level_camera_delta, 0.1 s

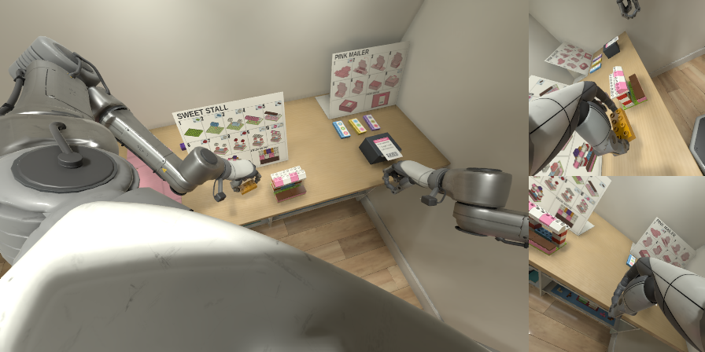R 424 559 269, 0 100 0, -25 0 97, 0, tips 19 46 122, 19 59 123, 7 47 73, -11 45 66. L -63 595 287, 0 100 0, -85 -1 -52, 38, tips 13 -14 134, 17 -87 136, 7 -49 68, -11 -47 60. Base. Head 24 61. Camera 721, 0 88 48, 100 0 0

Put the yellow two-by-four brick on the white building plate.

R500500500500500500500t500502499i501499500r500500501 L549482523500509499484t503469494i502529494m500501501r500501500 B500500500 E500500
